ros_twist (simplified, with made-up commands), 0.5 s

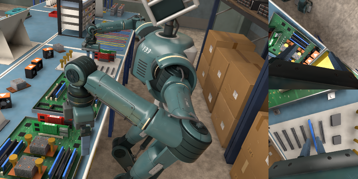R 359 -489 56, 0 1 -100, 98 -22 -1, 20. L 351 408 219, 0 0 -100, -26 97 0, 110. Base. Camera 312 913 679, -16 -85 -50, -99 12 12

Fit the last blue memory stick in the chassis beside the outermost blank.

right_twist: {linear: {x: 0.001, y: 0.001, z: -0.040}, angular: {x: -0.02, y: -0.01, z: 0.00}}
right_gripper: {position: 0.020}
left_twist: {linear: {x: 0.000, y: 0.000, z: 0.000}, angular: {x: 0.00, y: 0.00, z: 0.00}}
left_gripper: {position: 0.110}
cmd_vel: {linear: {x: 0.000, y: 0.000}, angular: {z: 0.000}}
